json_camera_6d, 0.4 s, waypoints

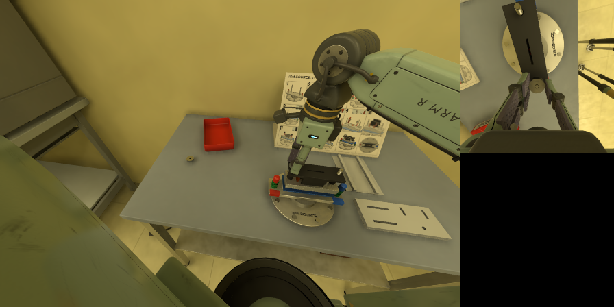R 176 25 420, 0 71 71, -36 66 -66, 27. Base. Head 33 45. Camera 1329, 0 -71 -71
{"arm": {"position": [0.176, 0.025, 0.420], "rotation": [0.932, 0.259, -0.254, -0.363, 0.660, -0.658], "gripper": 0.027}, "base": [0.000, 0.000, 0.000], "head": [0.578, 0.785]}

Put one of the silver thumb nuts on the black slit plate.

{"arm": {"position": [0.177, 0.026, 0.422], "rotation": [0.354, 0.660, -0.662, -0.935, 0.250, -0.252], "gripper": 0.023}, "base": [0.000, 0.001, 0.000], "head": [0.575, 0.786]}
